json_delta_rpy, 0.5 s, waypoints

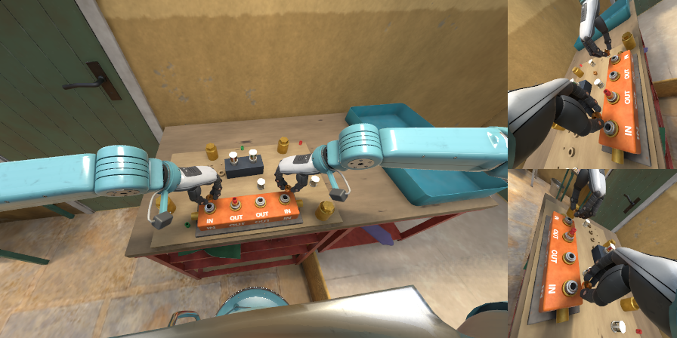R 415 -145 118, 0 0 -100, 61 79 0, 14, tips 16 30 124, 24 59 125, 7 58 126. L 402 80 129, 0 -1 -100, -62 79 -1, 13, tips 16 -32 124, 24 -59 126, 6 -61 125. Base. Head -8 51. Camera 159 -10 536, 62 -8 -78, -13 -99 0

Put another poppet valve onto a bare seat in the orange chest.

{"right": {"position": {"x": -14.6, "y": 6.5, "z": 0.2}, "rotation": {"roll": 0.1, "pitch": 0.4, "yaw": 2.2}, "grip": 0.00, "thumb": {"thumb_x": -0.3, "thumb_y": 6.5, "thumb_z": -1.4}, "index": {"index_x": -1.0, "index_y": -2.0, "index_z": -0.7}, "middle": {"middle_x": -0.3, "middle_y": -2.7, "middle_z": -1.5}}, "left": {"position": {"x": -2.1, "y": 9.0, "z": -11.7}, "rotation": {"roll": 0.5, "pitch": -0.1, "yaw": 0.9}, "grip": 0.00, "thumb": {"thumb_x": 0.6, "thumb_y": -6.4, "thumb_z": -1.6}, "index": {"index_x": -0.7, "index_y": 2.8, "index_z": -0.8}, "middle": {"middle_x": -0.1, "middle_y": 3.1, "middle_z": -1.1}}, "base": {"forward": 0.1, "left": 0.0, "turn_left": 0.0}, "head": {"pan": 0.1, "tilt": -0.1}}
